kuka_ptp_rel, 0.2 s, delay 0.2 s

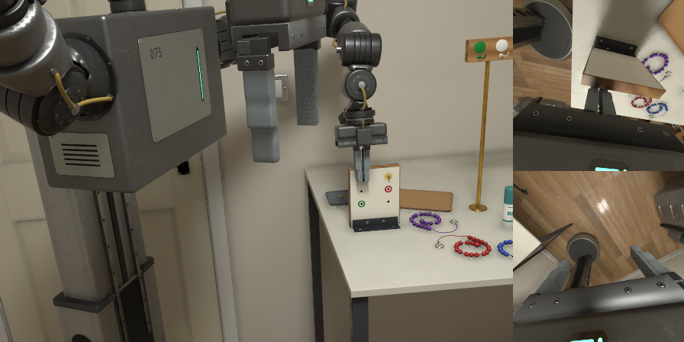R joints -28 141 43 109 -76 42 145, 454 -359 427, 0 0 -100, 0 -100 0, 110. L joints 104 59 -119 132 -63 -6 92, 396 319 137, 7 -16 -98, 93 38 0, 4. Torso joints 886. Base. Camera 593 -773 536, -37 87 -32, 93 36 -8

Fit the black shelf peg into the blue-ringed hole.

L: PTP_REL {A1 0.05, A2 -0.49, A3 -0.14, A4 -0.11, A5 -0.54, A6 0.12, A7 1.14}
L: GRIP(4.2)
